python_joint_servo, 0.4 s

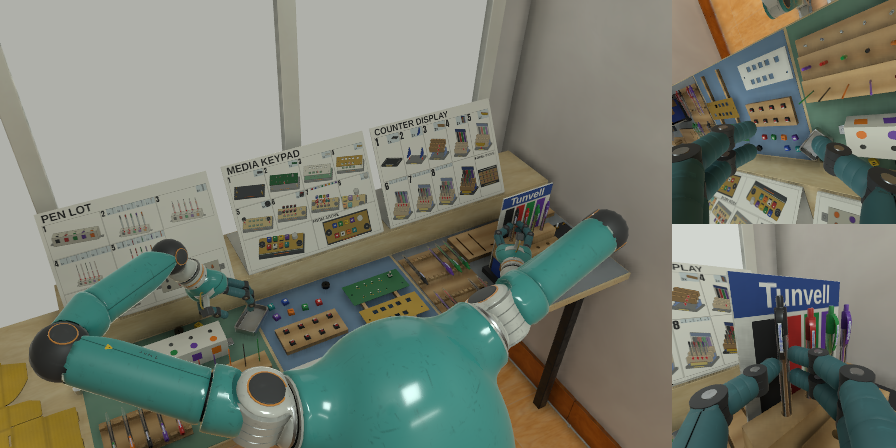R joints 64 103 -108 118 -31 -85 -122, 415 -632 181, 77 -64 3, -64 -77 1, 6, tips 0 -11 146, 12 11 147, -12 11 147. L joints 109 85 -92 117 125 -56 -65, 421 160 235, 1 -50 -86, 34 82 -47, 50, tips 0 34 145, 12 -33 147, -12 -32 146. Torso joints 462. Base. Camera -542 394 1259, 69 -35 -63, -45 -89 0
right.servo_j([1.121, 1.798, -1.885, 2.059, -0.533, -1.484, -2.126])
right.gripper.move(0.006)
right.move_thumb(0.000, -0.011, 0.146)
right.move_index(0.012, 0.011, 0.147)
right.move_middle(-0.012, 0.011, 0.147)
left.servo_j([1.908, 1.475, -1.600, 2.036, 2.185, -0.978, -1.136])
left.gripper.move(0.050)
left.move_thumb(0.000, 0.034, 0.145)
left.move_index(0.012, -0.033, 0.147)
left.move_middle(-0.012, -0.032, 0.146)
torso.move(0.462)
base.move(0.000, 0.000, 0.000)

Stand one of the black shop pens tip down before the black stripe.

right.servo_j([1.120, 1.786, -1.880, 2.057, -0.527, -1.491, -2.132])
right.gripper.move(0.000)
right.move_thumb(0.000, -0.002, 0.142)
right.move_index(0.012, 0.004, 0.144)
right.move_middle(-0.012, 0.003, 0.144)
left.move_index(0.012, -0.032, 0.146)
left.move_middle(-0.012, -0.033, 0.146)
